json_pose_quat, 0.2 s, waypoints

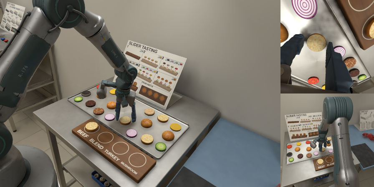R 442 -304 32, -1 11 -99, 0 99 11, 64. Base. Camera -321 -434 648, 85 4 -52, 8 -99 6
{"arm": {"position": [0.442, -0.304, 0.032], "rotation": [0.005, 0.000, -0.998, -0.056], "gripper": 0.064}, "base": [0.000, 0.000, 0.000]}

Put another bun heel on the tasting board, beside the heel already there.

{"arm": {"position": [0.442, -0.304, 0.018], "rotation": [0.006, 0.000, -0.999, -0.053]}, "base": [0.001, 0.001, -0.001]}
